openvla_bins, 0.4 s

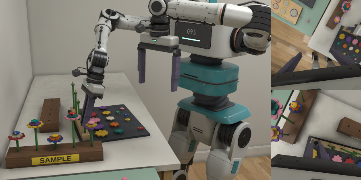R -202 128 1317, -24 95 19, -43 -28 86, 17. L 76 -23 1132, -1 95 30, -75 -21 63, 128. Camera 602, 1 -95 -30

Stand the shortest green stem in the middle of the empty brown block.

126 109 124 128 128 128 19 128 128 128 128 128 128 255
